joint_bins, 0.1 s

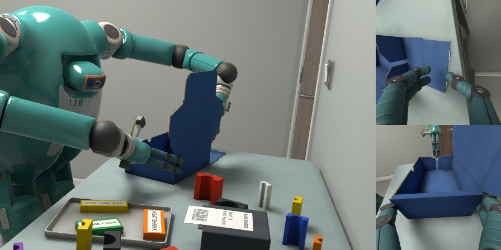R joints 53 65 -56 94 141 -49 4, 456 -117 50, 0 91 -41, 100 0 0, 126, tips 0 -81 141, 12 79 142, -12 78 143. L joints 55 75 -48 100 106 -69 -59, 453 253 43, 1 -48 -88, 0 88 -48, 28, tips 0 23 146, 12 -22 146, -12 -22 147. Torso joints 474. Base. Camera 1015 -1120 393, -41 89 -21, 89 44 9

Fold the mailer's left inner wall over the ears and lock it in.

128 128 128 128 128 128 128 255 128 126 128 128 130 128 128 130 128 127 126 127 127 126 129 126 57 128 128 128 128 128 128 128 128 128 128 128 128 128
